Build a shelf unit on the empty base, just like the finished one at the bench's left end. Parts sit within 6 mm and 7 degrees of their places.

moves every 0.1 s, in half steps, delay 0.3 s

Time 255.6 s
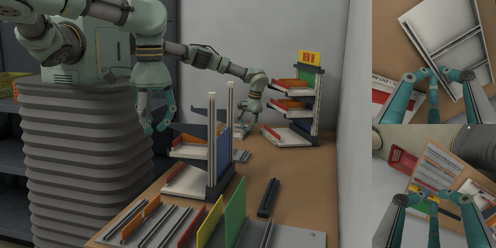C513 R481549467502600497536502593021t500481647i516510646m484509646e417475438 L575610681486599505408485536006t500518646i506495646m495495647e517527676

L500474498m527518476
L504456499
L503436494500502500500
L497420490500506500500
L486406480498516500500
L471396472496526498500
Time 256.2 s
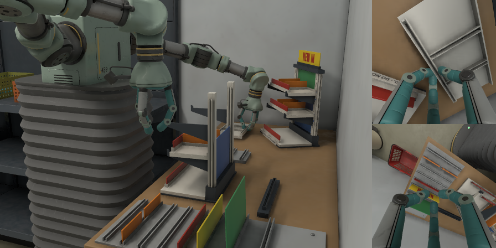C513 R481549467501600497536502593021t500481647i516510646m484509646e417475438 L575608681486599505408485536005t500517646i506495646m496495647e516525678

L458388464494536497500e461436555
L449382457492542497500
L446382453492546497500
L442382450492548499500
L442386448494548497500
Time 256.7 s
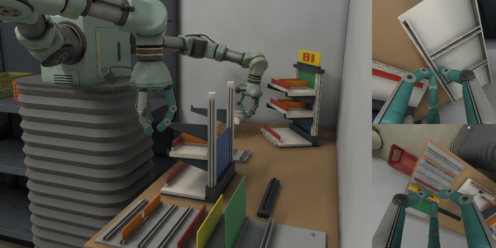C513 R481549467501600497536502593021t500481647i516510646m484509646e417475438 L571587676488599505414487550005t500517646i506495646m496495647e509512689

L442388446494548497500
L443394444494548497500
L441396442494550497500
L441402440494550497500
L439406438494550497500
